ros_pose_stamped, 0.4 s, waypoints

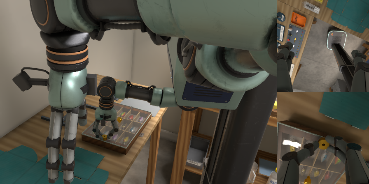R 338 -229 56, 3 -1 -100, 100 5 3, 13, tips 0 -16 144, 12 14 146, -12 15 146. L 314 328 460, 0 0 -100, 0 -100 0, 126, tips 0 75 145, 12 -74 147, -12 -74 147. Base. Camera 204 697 763, 0 -89 -46, -100 -4 7
right_pose: {position: {x: 0.3380, y: -0.2293, z: 0.0555}, orientation: {x: 0.688, y: 0.726, z: 0.006, w: 0.014}}
right_gripper: {position: 0.0133}
right_thumb: {thumb_x: 0.0000, thumb_y: -0.0162, thumb_z: 0.1443}
right_index: {index_x: 0.0115, index_y: 0.0136, index_z: 0.1462}
right_middle: {middle_x: -0.0115, middle_y: 0.0149, middle_z: 0.1461}
left_pose: {position: {x: 0.3136, y: 0.3280, z: 0.4603}, orientation: {x: 1.000, y: 0.000, z: -0.001, w: 0.000}}
left_gripper: {position: 0.1261}
left_thumb: {thumb_x: 0.0000, thumb_y: 0.0751, thumb_z: 0.1454}
left_index: {index_x: 0.0115, index_y: -0.0741, index_z: 0.1465}
left_middle: {middle_x: -0.0115, middle_y: -0.0741, middle_z: 0.1465}
base: {forward: 0.0000, left: 0.0000, turn_left: 0.000}

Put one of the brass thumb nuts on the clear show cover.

right_pose: {position: {x: 0.3399, y: -0.2290, z: 0.0549}, orientation: {x: 0.943, y: 0.332, z: -0.002, w: 0.011}}
right_gripper: {position: 0.0000}
right_thumb: {thumb_x: 0.0000, thumb_y: 0.0077, thumb_z: 0.1322}
right_index: {index_x: 0.0115, index_y: -0.0061, index_z: 0.1375}
right_middle: {middle_x: -0.0115, middle_y: -0.0047, middle_z: 0.1374}
left_pose: {position: {x: 0.3140, y: 0.3277, z: 0.4603}, orientation: {x: 1.000, y: 0.000, z: -0.001, w: 0.000}}
base: {forward: 0.0001, left: 0.0002, turn_left: 0.000}
